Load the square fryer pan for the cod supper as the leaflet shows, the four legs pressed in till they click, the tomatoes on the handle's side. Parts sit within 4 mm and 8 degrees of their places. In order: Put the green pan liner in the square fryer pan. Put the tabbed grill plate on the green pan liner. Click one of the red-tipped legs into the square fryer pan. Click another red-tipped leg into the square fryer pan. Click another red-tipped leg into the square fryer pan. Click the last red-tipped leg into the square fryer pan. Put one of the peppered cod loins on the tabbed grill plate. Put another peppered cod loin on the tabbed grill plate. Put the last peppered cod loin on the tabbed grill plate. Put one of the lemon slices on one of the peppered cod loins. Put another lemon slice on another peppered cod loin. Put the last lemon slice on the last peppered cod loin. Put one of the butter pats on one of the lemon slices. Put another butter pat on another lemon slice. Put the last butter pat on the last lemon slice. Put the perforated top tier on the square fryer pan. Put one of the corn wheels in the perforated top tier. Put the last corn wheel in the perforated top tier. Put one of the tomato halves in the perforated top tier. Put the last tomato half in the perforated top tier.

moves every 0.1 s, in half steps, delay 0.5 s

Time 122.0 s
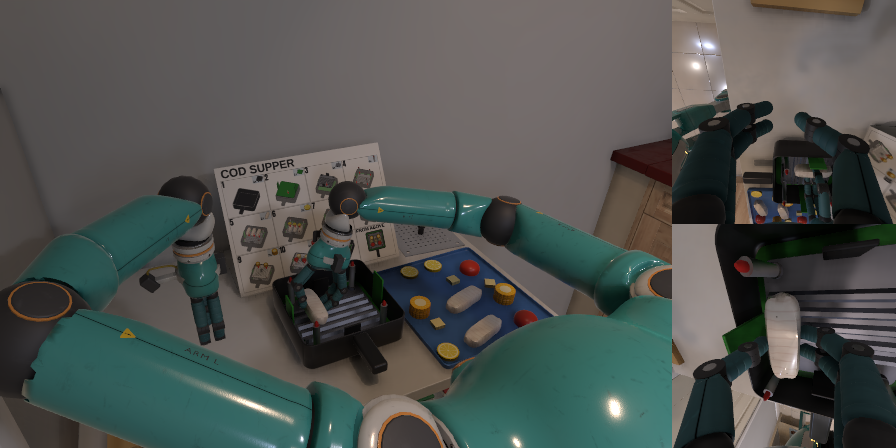C532 R488663437472595486587531539031t500476645i512524646m488524646e578616442 L447638393500600501460499591024t500520645i512480647m488480646e438572319

R500530498
R500536500
R500528500
R500518500
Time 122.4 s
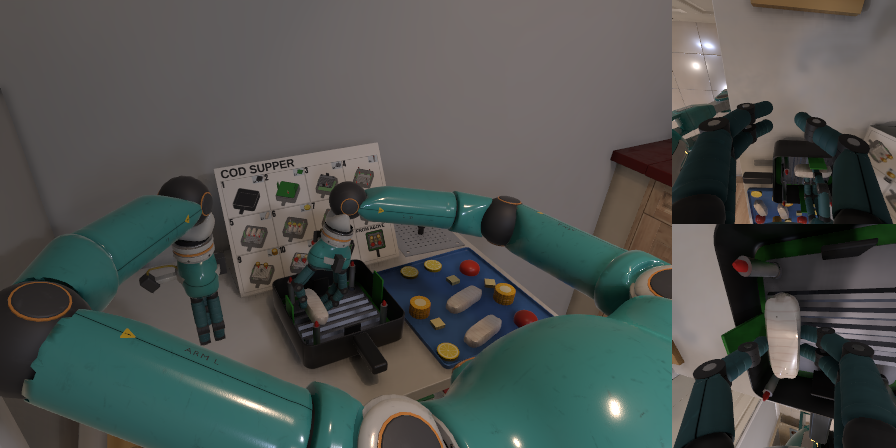C532 R489663437472595486587531538031t500476645i512524646m488524646e579616442 L447638393500600501460499591024t500520645i512480647m488480646e438572319

hold
R500500500
hold
Rt500514496i500489497m500489497
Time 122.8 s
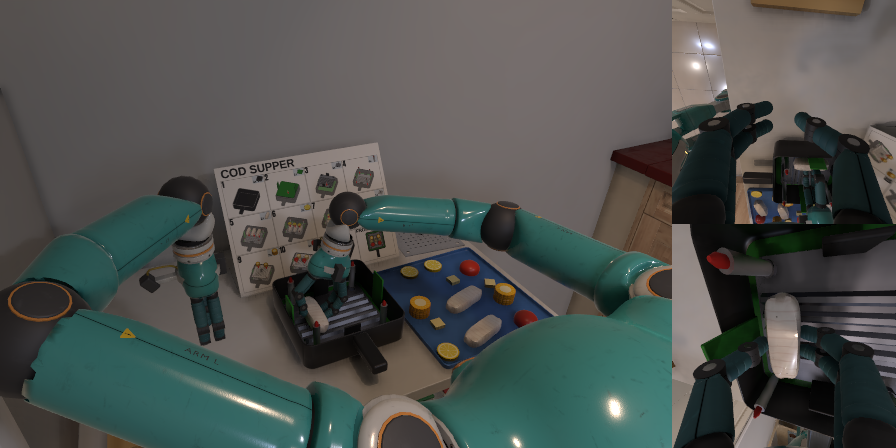C532 R489669437472595487586531539031t500476645i512524646m488524646e579619442 L447638393500600501460499591024t500520645i512480647m488480646e438572319

Rt500505499i500496499m500496499
Rt500499500i500501500m500501500
Rt500498500i500502500m500502500
Rt500498499i500503500m500503500
Rt500497500i500504500m500504500
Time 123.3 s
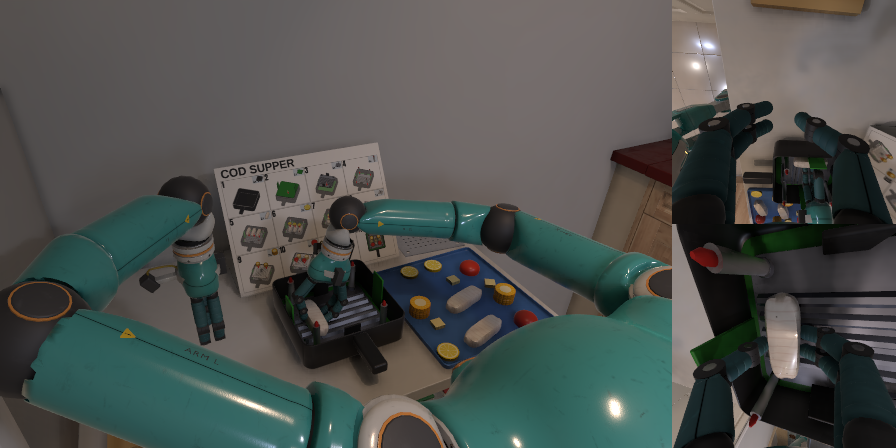C532 R489670437472595487586531539031t500476645i512524646m488524646e579620441 L447638393500600501460499591024t500520645i512480647m488480646e438572319

Rt500494500i500507500m500507500
hold
hold
hold
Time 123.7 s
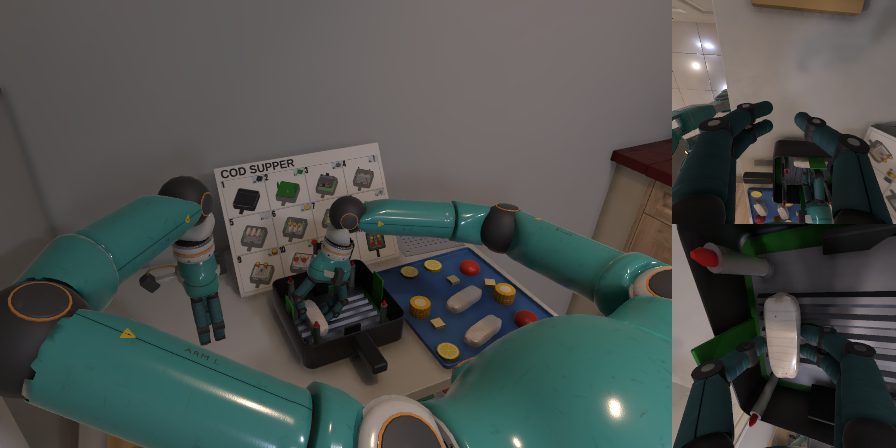C532 R489670437472595487586531539036t500472645i512526646m488526646e579620441 L447638393500600501460499591024t500520645i512480647m488480646e438572319

R500498500m500503500
R500482500
R502460500
R508432499m500500501
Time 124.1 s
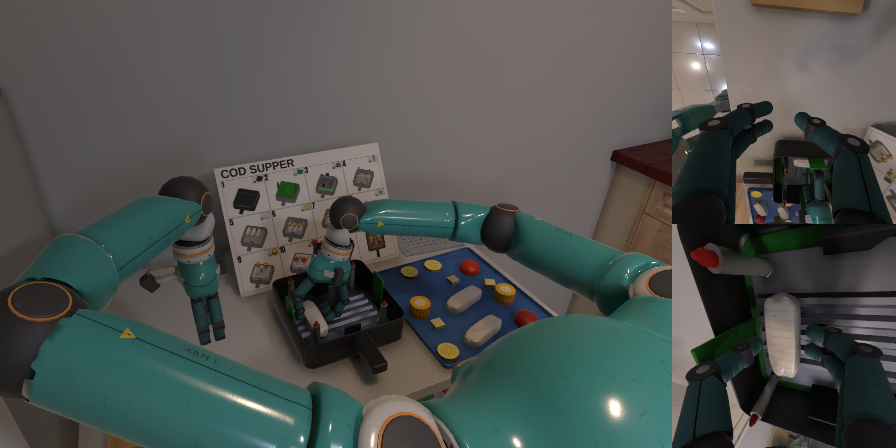C532 R489670437472595487586531539048t500467645i512532646m488531646e579620441 L447638393500600501460499591024t500520645i512480647m488480646e438572319

R518414499
R545418496501510496500
R571436496501522492500m500499500
R587462496502532488500
R598484496502536486500
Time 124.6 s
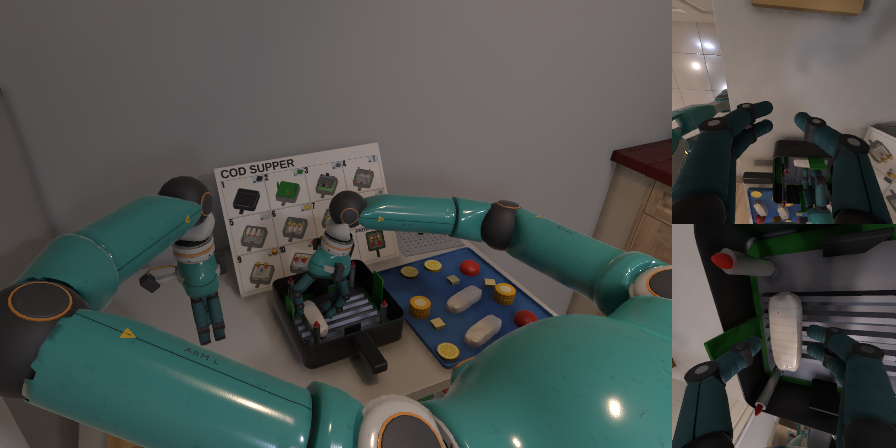C532 R489666437472595487586531539050t500467645i512533646m488534646e579618442 L447638393500600501460499591024t500520645i512480647m488480646e438572319

R602498494502538484500
R602500494502540484500
R602502494500540484500
R602502494498540486500
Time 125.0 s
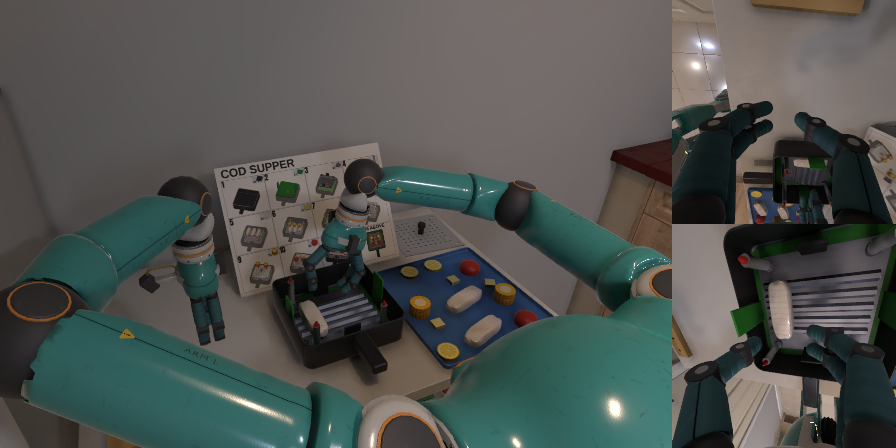C532 R498649436473596490590529532050t500466645i512533646m488533647e586609445 L447638393500600501460499591024t500520645i512480647m488480646e438572319

R602502494496540485500
R604502494496540483500
R604502494494540483500
R602502494494538485500
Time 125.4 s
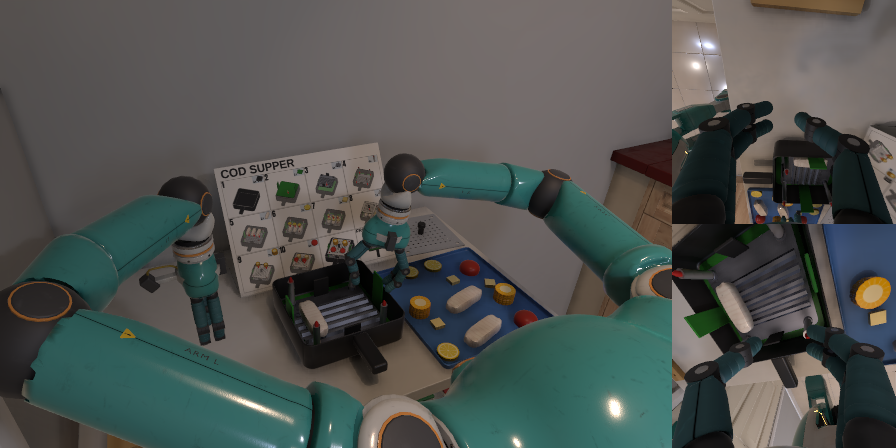C532 R520647435481598499598519505049t500466645i512533646m488533647e602605449 L447638393500600501460499591024t500520645i512480647m488480646e438572319

R600506496494538487500
R595512497492538487500
R583530496492536487500e574492478
R565546497491532489500
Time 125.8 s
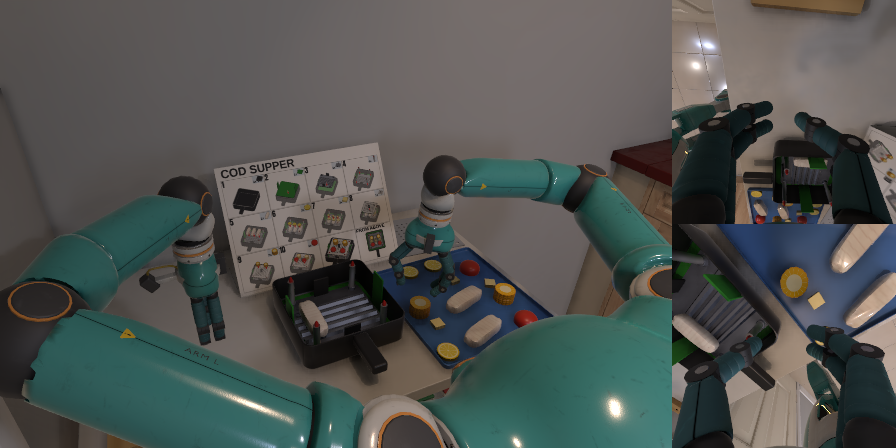C532 R543647433492600502597508475049t500466645i512533646m488533647e619602450 L447638393500600501460499591024t500520645i512480647m488480646e438572319

R543558498491530491500
R524564499493526493500
R510550499495520495500
R502534500497514495500
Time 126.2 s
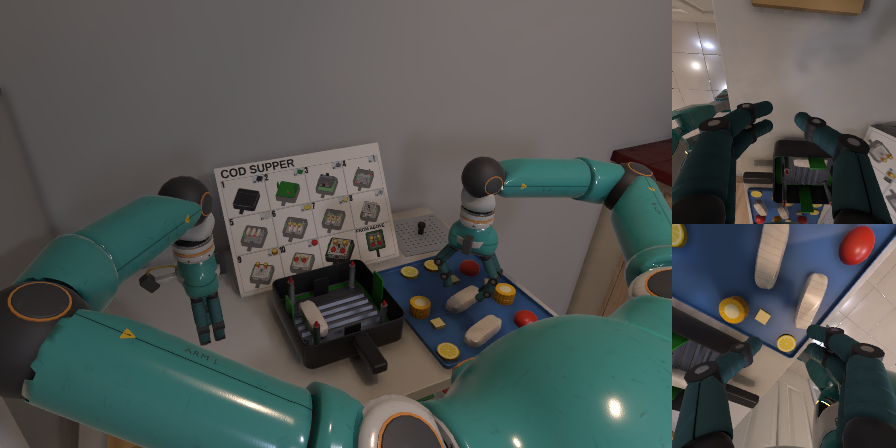C532 R566648432502600498585497448049t500466645i512533646m488533647e637600446 L447638393500600501460499591024t500520645i512480647m488480646e438572319

R500516500
hold
R500500500
hold
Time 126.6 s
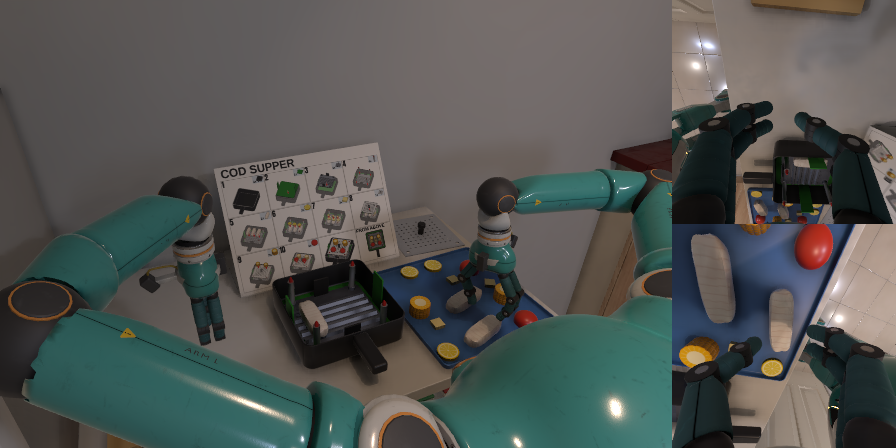C532 R576660431507599490570488430049t500466645i512533646m488533647e646603443 L447638393500600501460499591024t500520645i512480647m488480646e438572319

hold
R498520500
R498538498500502500500
R498540498
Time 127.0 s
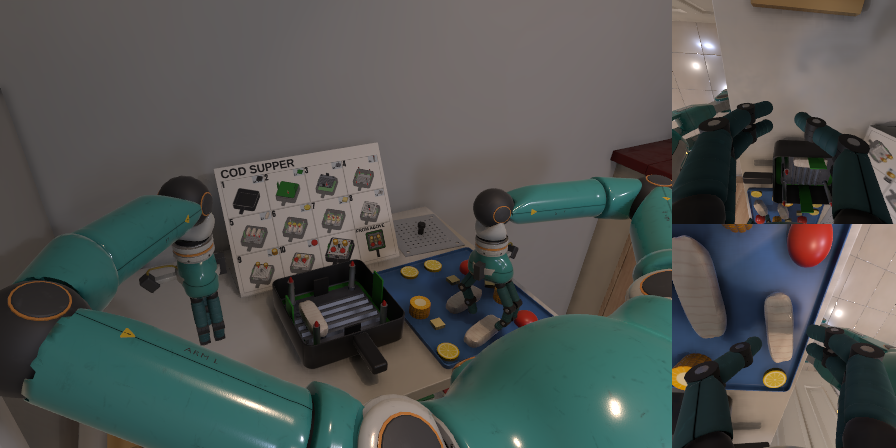C532 R577665431509599488566485426049t500466645i512533646m488533647e646605443 L447638393500600501460499591024t500520645i512480647m488480646e438572319

R498534500
R498520500
hold
hold
R502502500500502500500t500504501i500495501m500495500
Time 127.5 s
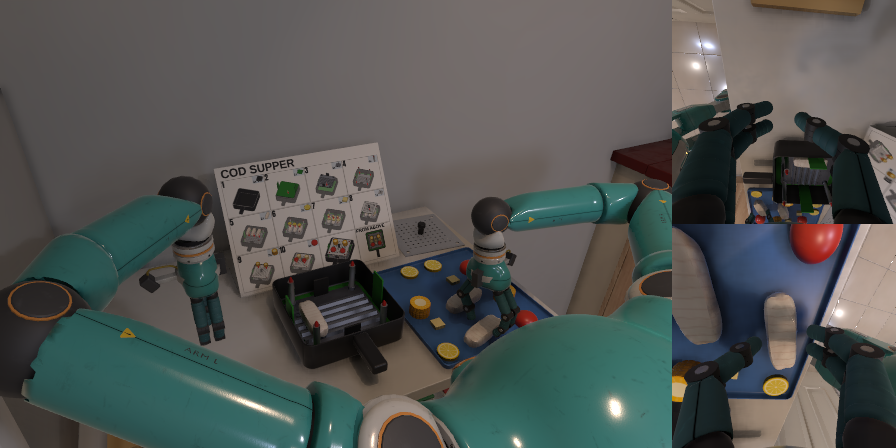C532 R577670431509599488565485426049t500466645i512533646m488533647e645608444 L447638393500600501460499591024t500520645i512480647m488480646e438572319

Ri500495500
R502502500500500500500t500504500i500495500m500495500
Rt500505500i500494500m500494500
R500502498t500505500i500495500m500494500
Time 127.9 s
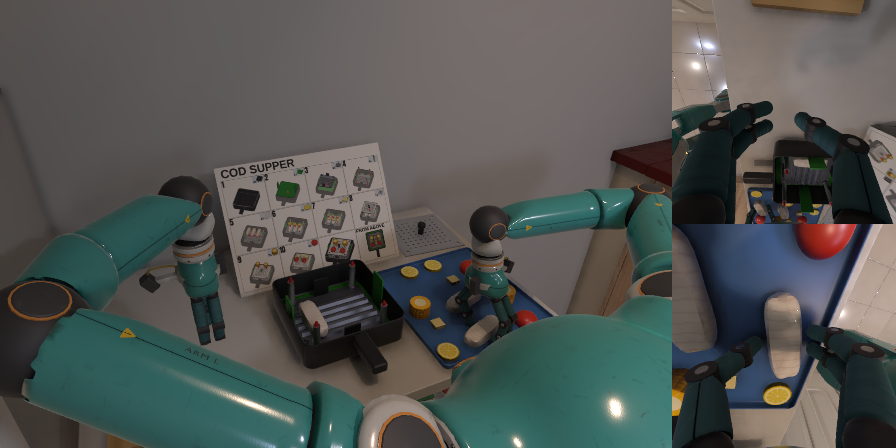C532 R576674431509599488565486425049t500467645i512533646m488533647e645610444 L447638393500600501460499591024t500520645i512480647m488480646e438572319

Rt500505500i500495500m500494500
Rt500501500i500499500m500499500
Rt500508498i500494498m500494498
Rt500515495i500489496m500489496
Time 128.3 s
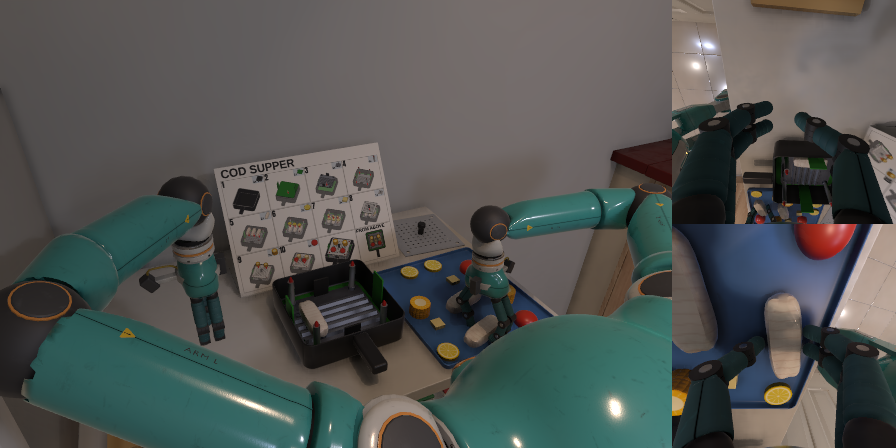C532 R576674431508599489565486425041t500470646i512528647m488528647e645610444 L447638393500600501460499591024t500520645i512480647m488480646e438572319

Rt500520493i500485495m500485495
R500490500
R500472500t500519493i500486496m500486496
R500446500
R500418500
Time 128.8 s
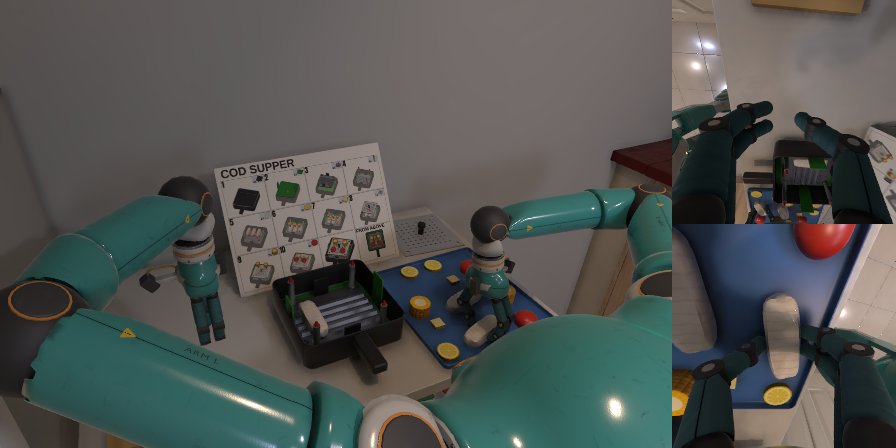C532 R576674431508599489565486425034t500473646i512524647m488524647e645610444 L447638393500600501460499591024t500520645i512480647m488480646e438572319

R500402500
R498400502e494450497
R477412505498492498500
R446434513498478498500
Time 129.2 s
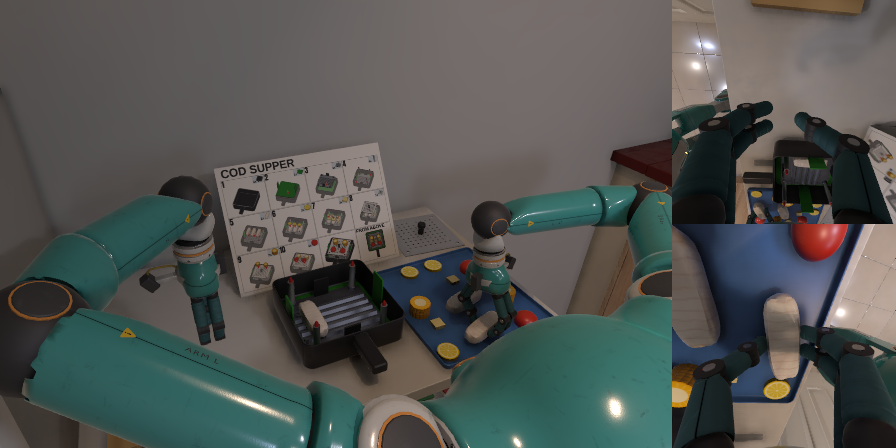C532 R577670431508599488565486425031t500475645i512523646m488523646e645609444 L447638393500600501460499591024t500520645i512480647m488480646e438572319

R419462519497466495500e399490528
R404486523497460494500e388474521
R400498522497456494500e383462510
R400500522499454496500e387464500
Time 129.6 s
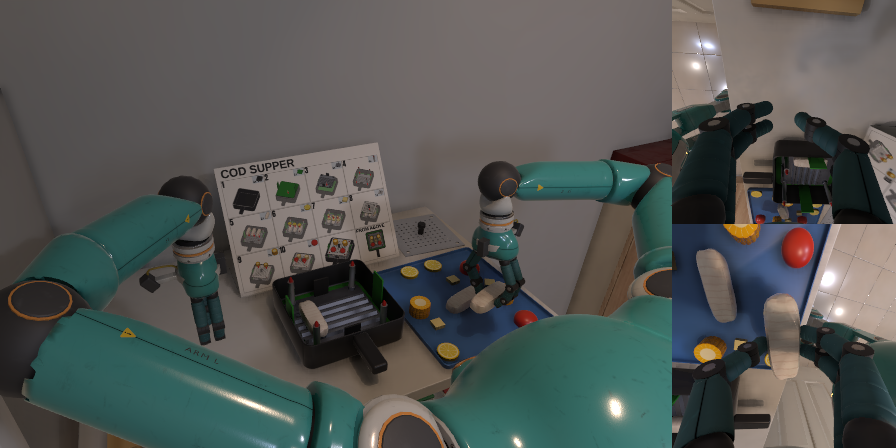C532 R576649431508599489565486425031t500475645i512523646m488523646e645599443 L447638393500600501460499591024t500520645i512480647m488480646e438572319

R400500524499454496500e388468490
R400500524499454496500e388468480
R400502524501454496500e387474472
R398502524501454496500e386482464
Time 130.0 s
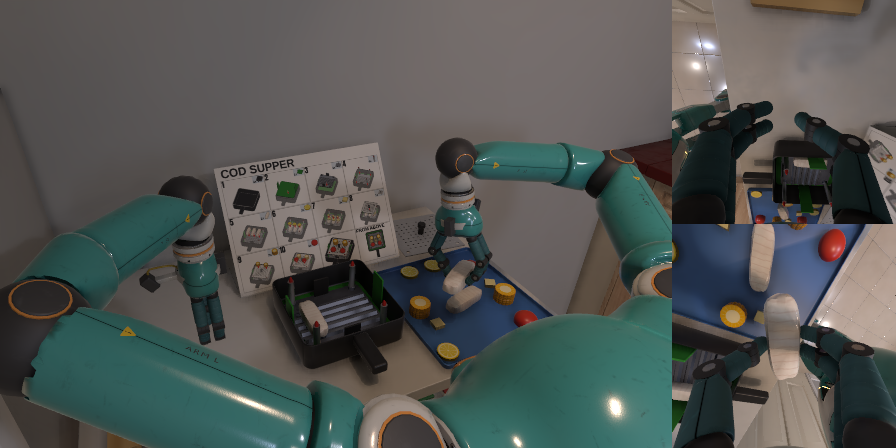C532 R558642435515598489582481446031t500475645i512523646m488523646e625595448 L447638393500600501460499591024t500520645i512480647m488480646e438572319

R402506523501456494500e389492456
R410516522503458496500e397506455
R429532516503460496500
R458552510503462496500
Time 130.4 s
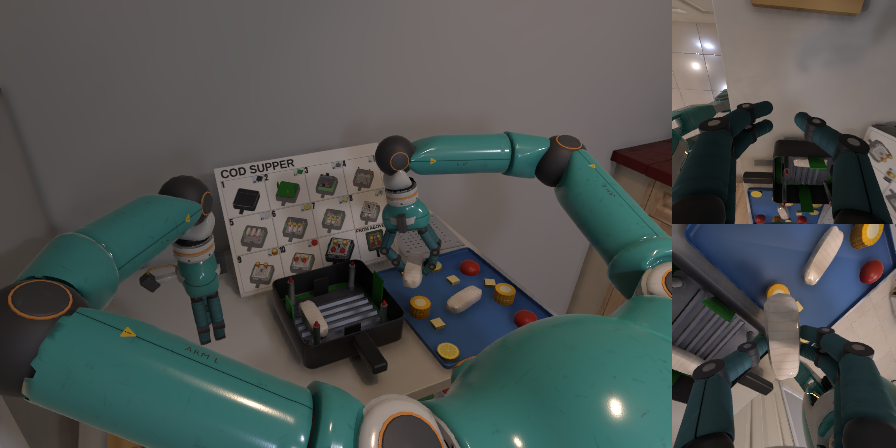C532 R536641441522597493595477478031t500475645i512523646m488523646e600587446 L447638393500600501460499591024t500520645i512480647m488480646e438572319

R483570506502466498500
R495574503502468498500
R498562500502474498500
R500544498502480498500
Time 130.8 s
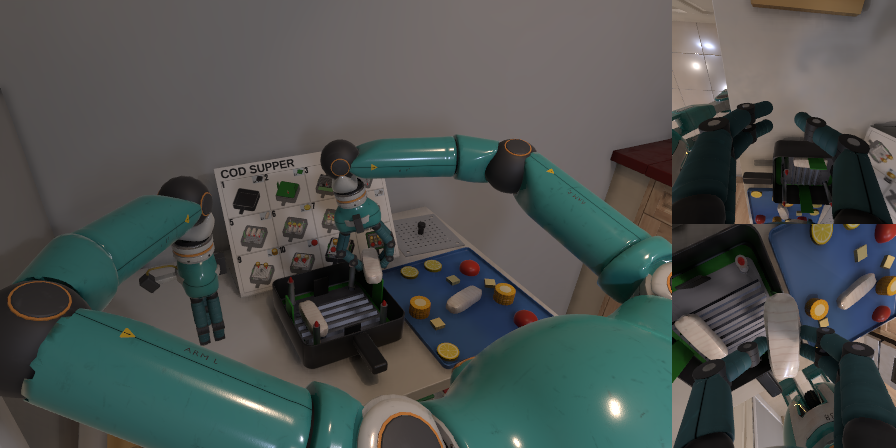C532 R515644446528596502596472509031t500475645i512523646m488523646e575586437 L447638393500600501460499591024t500520645i512480647m488480646e438572319

R500522500502488498500
R500510500500496500500
hold
hold
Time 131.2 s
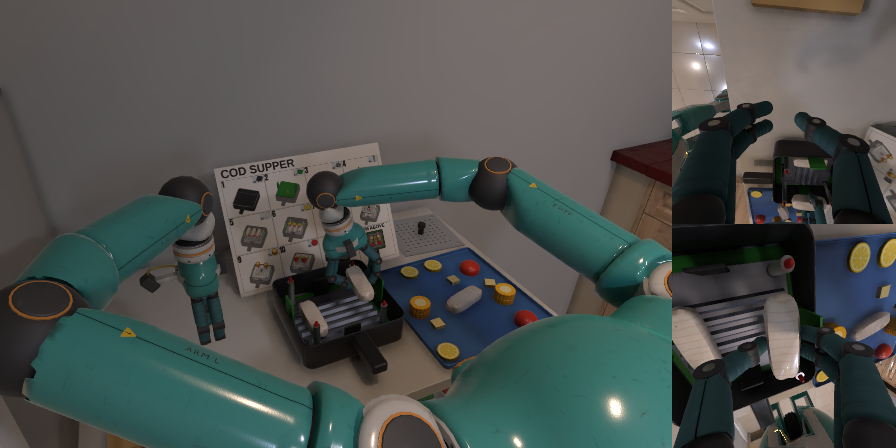C532 R512658447529595510589469533031t500475645i512523646m488523646e568593435 L447638393500600501460499591024t500520645i512480647m488480646e438572319

hold
hold
R500514500
R498530500
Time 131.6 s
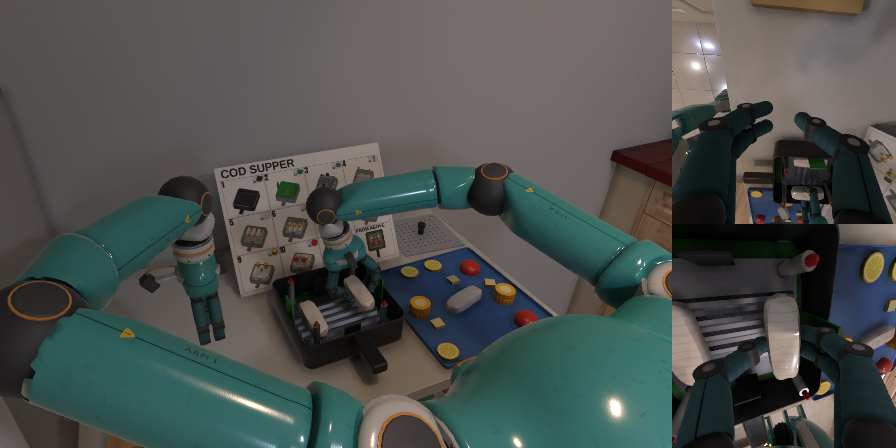C532 R511663447529595513586468539031t500475645i512523646m488523646e568596435 L447638393500600501460499591024t500520645i512480647m488480646e438572319

R496534499498500500500
R496528497
R498518498
hold
hold
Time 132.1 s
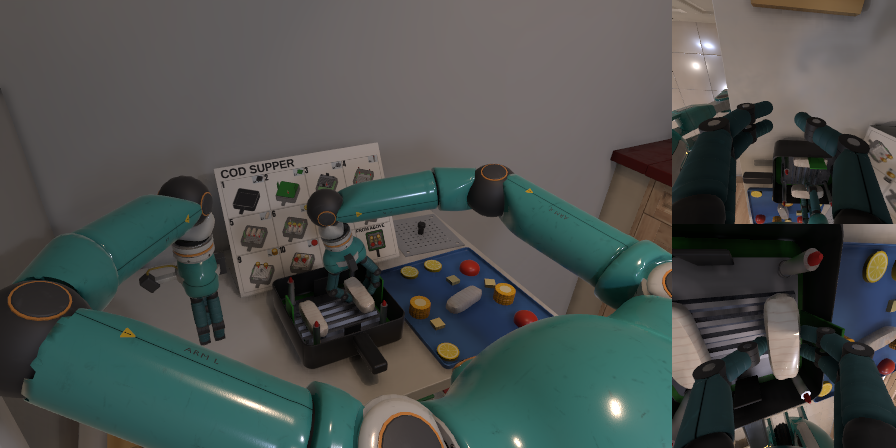C532 R512665447529595513587469539031t500475645i512523646m488523646e568596435 L447638393500600501460499591024t500520645i512480647m488480646e438572319

hold
Rt500509497i500493498m500493498
Rt500499500i500499500m500499500
Rt500498500i500501500m500501500
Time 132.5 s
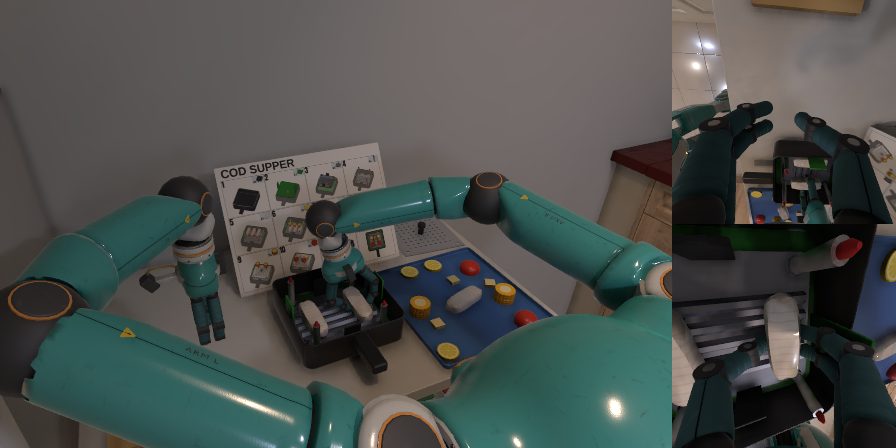C532 R511670447529595512587469539031t500475645i512523646m488523646e567600435 L447638393500600501460499591024t500520645i512480647m488480646e438572319

Ri500502500m500502500
R500492500
R500478500
R500456500
R500440498i500501500m500501500
R500442498t500499500
R500458500
R500478502m500501500
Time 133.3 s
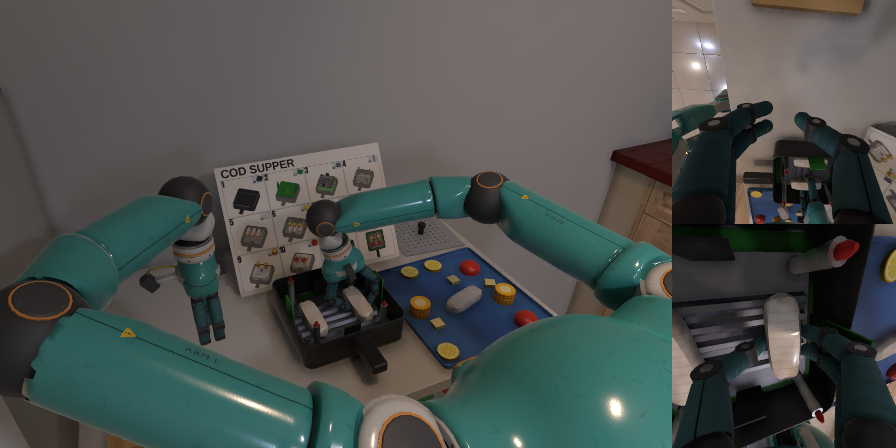C532 R511669447528595512587469539037t500472645i512526646m488526647e567600435 L447638393500600501460499591024t500520645i512480647m488480646e438572319

hold
hold
hold
R504482501t500491500i500510500m500509500
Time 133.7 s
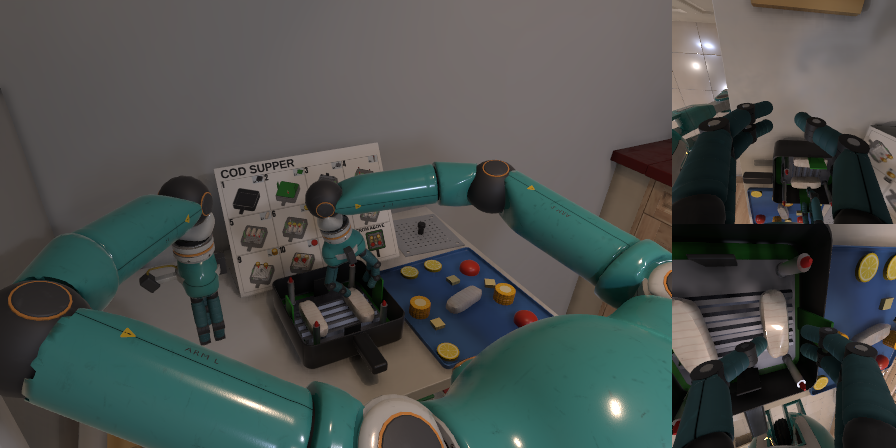C532 R511658447528595513587469539037t500473645i512526646m488526646e568594434 L447638393500600501460499591024t500520645i512480647m488480646e438572319

R512464502t500482500i500518500m500518500
R540458506497498504500t500476500i500525500m500524500
R569462510497494508500t500477500i500527500m500527500
R591478513495492509500t500479501i500523500m500523500
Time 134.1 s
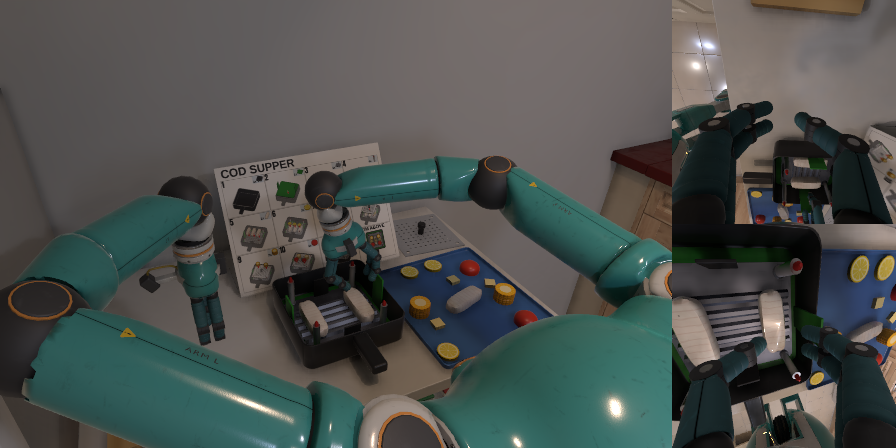C532 R511655447528595512587469539038t500472645i512527646m488527646e568592434 L447638393500600501460499591024t500520645i512480647m488480646e438572319

R599492514492490511500i500515500
R601500516492490511500t500490500
R601500516495490509500
R601500514492490511500e624494509
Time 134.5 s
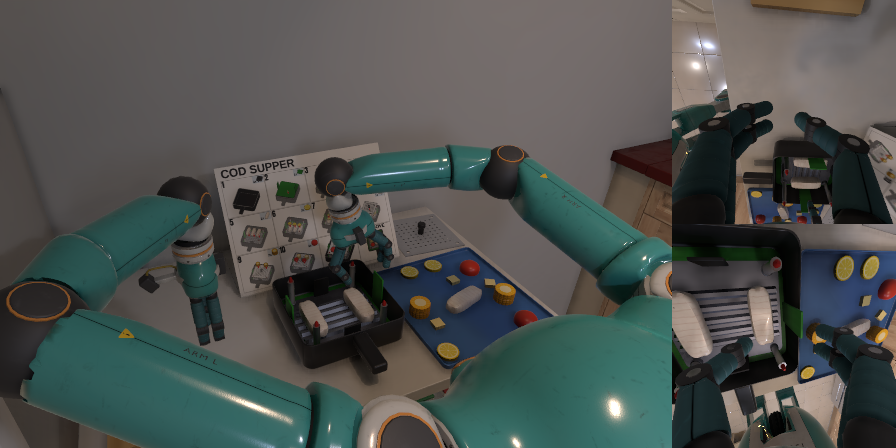C532 R515649447527595512587470540069t500456645i512542647m488542647e573588437 L447638393500600501460499591024t500520645i512480647m488480646e438572319

R601500514492490511500t500499500
R599508514493490509500
R597518516493490509500
R577534513493490509500t500501500
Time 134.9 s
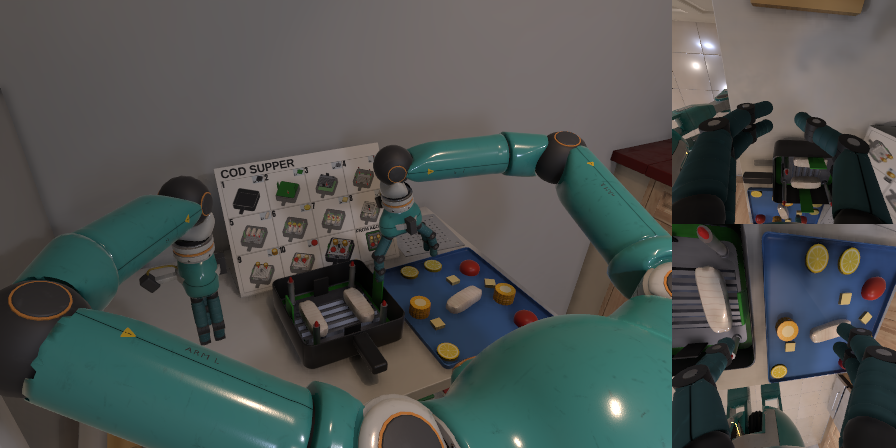C532 R539646451517598510585480548114t500434646i512566647m488565647e599585446 L447638393500600501460499591024t500520645i512480647m488480646e438572319

R557548508493492509500
R536560505493492507500
R522562503493492505500
R510550501495494503500
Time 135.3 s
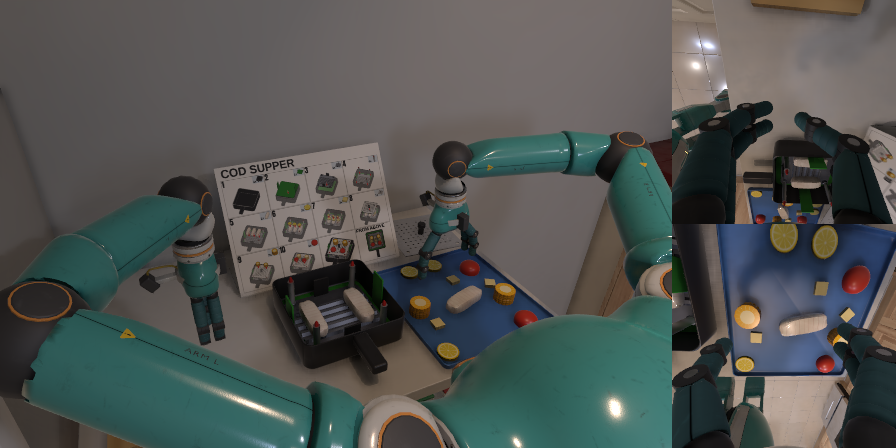C532 R561647453508599506582490556116t500432646i512566647m488565647e627585446 L447638393500600501460499591024t500520645i512480647m488480646e438572319

R504534501497498504500e504504499
R500516500e502496498
hold
hold
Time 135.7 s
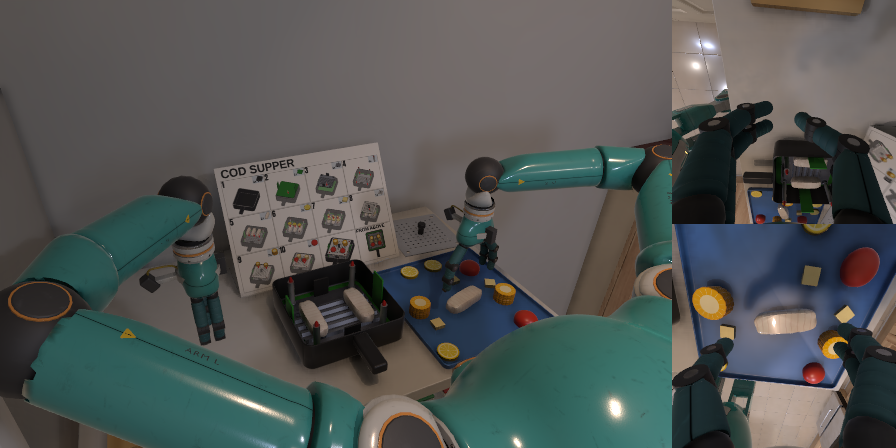C532 R572659455501600501579498562115t500433646i512566647m488565647e643590442 L447638393500600501460499591024t500520645i512480647m488480646e438572319

hold
hold
hold
R499510504
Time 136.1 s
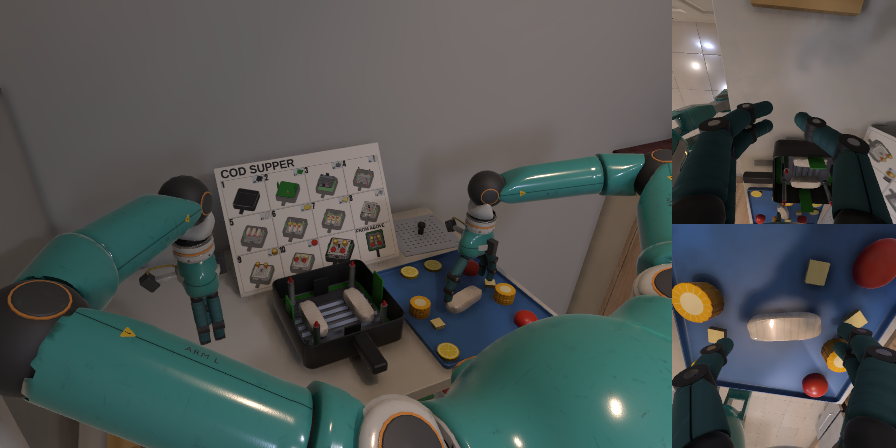C532 R573665455499600499578501563115t500433646i512566647m488565647e645592442 L447638393500600501460499591024t500520645i512480647m488480646e438572319

R497522506500498498500
R497532506
R499536504
R500530502
R500520500
R500510500
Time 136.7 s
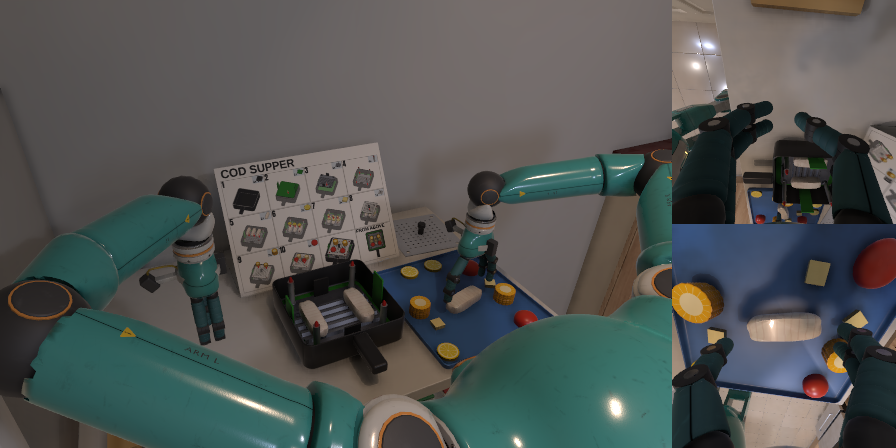C532 R573665455499600500578501563115t500433646i512566647m488565647e645592442 L447638393500600501460499591024t500520645i512480647m488480646e438572319

hold
hold
Rt500504500i500497500m500497500
Ri500496500m500496500
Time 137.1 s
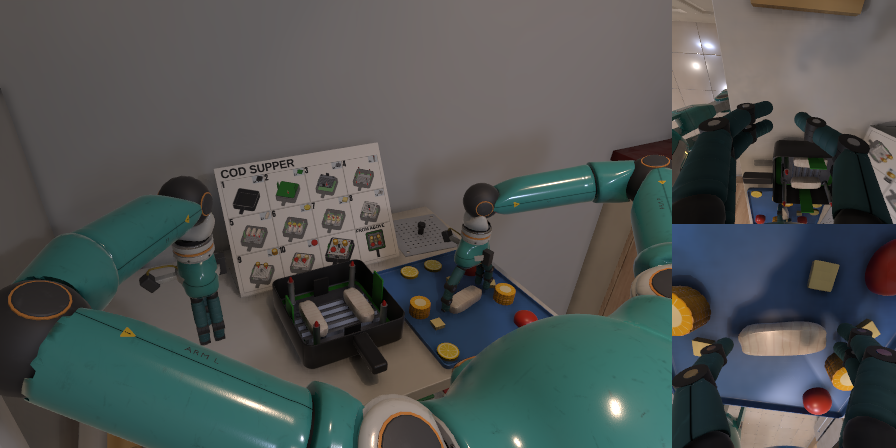C532 R572672456500600499577500564115t500433646i512566647m488565647e643596444 L447638393500600501460499591024t500520645i512480647m488480646e438572319

Rt500504500i500496500m500496500
Ri500496500m500496500
Rt500502500i500496500m500496500
Rt500502500i500496500m500496500
Rt500503500i500496500m500496500
Rt500503500i500496500m500496500
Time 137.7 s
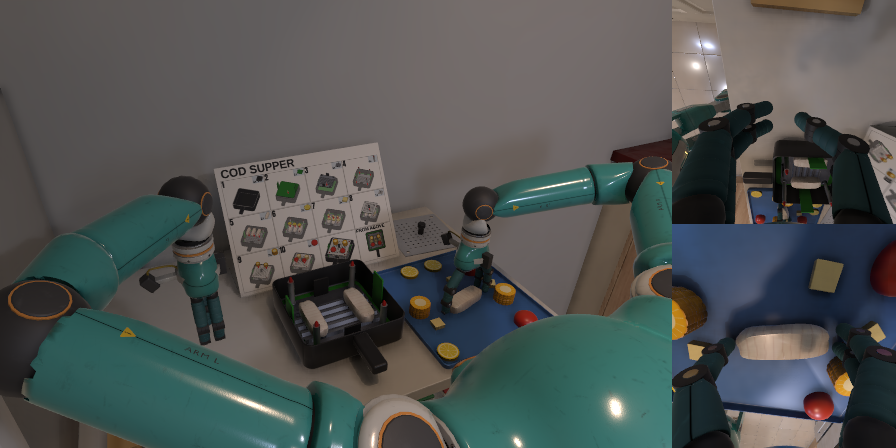C532 R572674456500600500577500564108t500437646i512563647m488562647e643596444 L447638393500600501460499591024t500520645i512480647m488480646e438572319

Rt500498500i500496500m500496500
Ri500496500m500501500
Ri500496500
Ri500496500
Ri500496500
Rt500504500i500499500
Rt500508500i500497500m500497500
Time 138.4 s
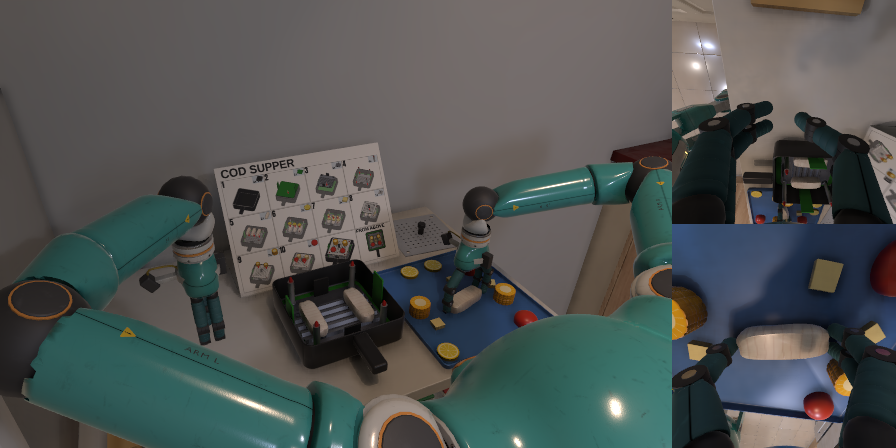C532 R572674456500600500577500564099t500440646i512555647m488556647e643596444 L447638393500600501460499591024t500520645i512480647m488480646e438572319

Rt500512501i500494501m500493501
R500496500t500511501i500491501m500492501
R500480500m500491501
R500458500t500510501i500491500m500491501
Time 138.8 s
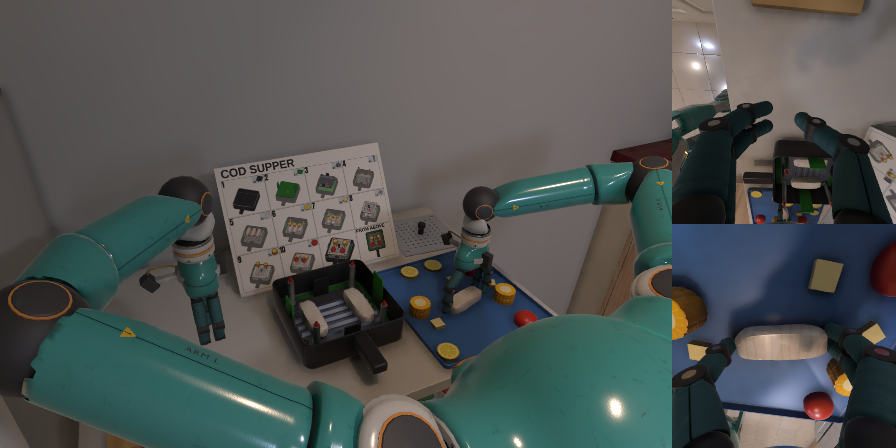C532 R572674456500600500577500564100t500437646i512552647m488557647e643596444 L447638393500600501460499591024t500520645i512480647m488480646e438572319

R498430500t500511500m500491500
R492408497
R473404494500496500500
R451416489500488498500
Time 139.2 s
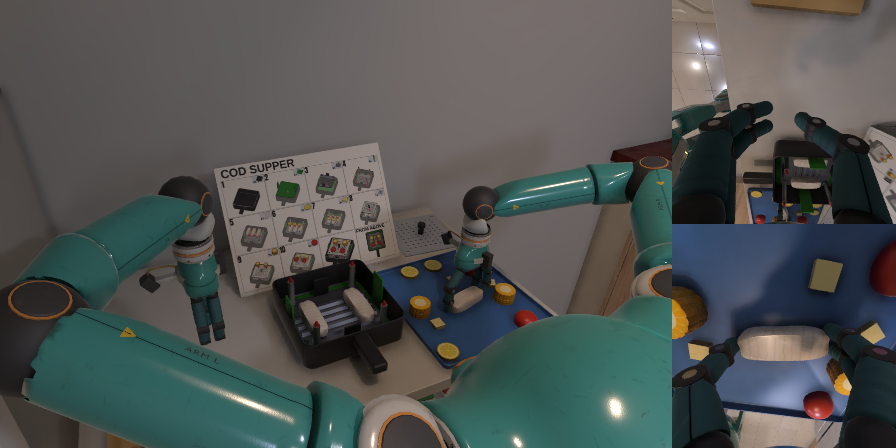C532 R572673456500600499577500564094t500442646i512551647m488556647e643596444 L447638393500600501460499591024t500520645i512480647m488480646e438572319

R427442486500472498500e431476517
R408466481500458500500
R400488480500452500500
R398496480500452500500
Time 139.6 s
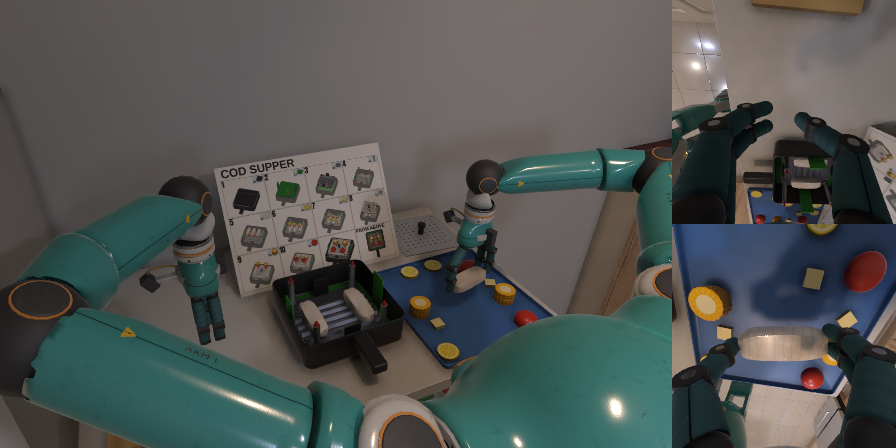C532 R571656456500600500577500564092t500443646i512549647m488555647e644591442 L447638393500600501460499591024t500520645i512480647m488480646e438572319

R398500480500452500500
R396500477500452500500
R398502480500452500500e400504492
R398502480500452502500e401504484
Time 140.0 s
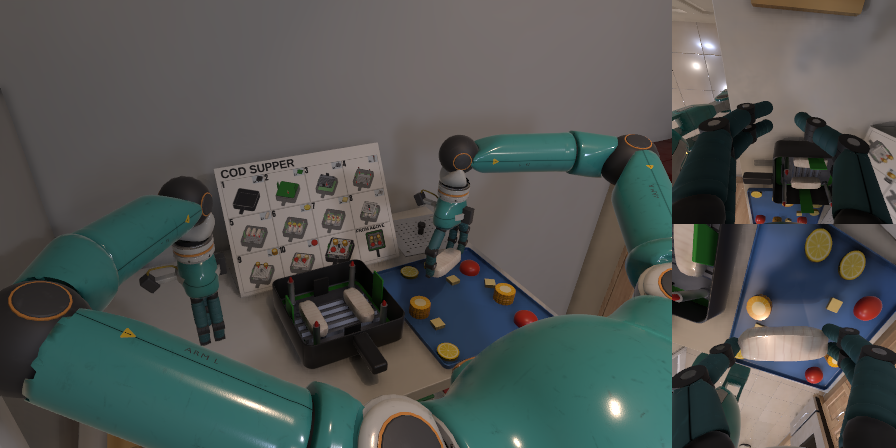C532 R554645452500600500559500581092t500443645i512549647m488555647e630586445 L447638393500600501460499591024t500520645i512480647m488480646e438572319

R398504480500452502500e402508478
R402512480502454502500
R416532482502456500500
R433542487502460502500
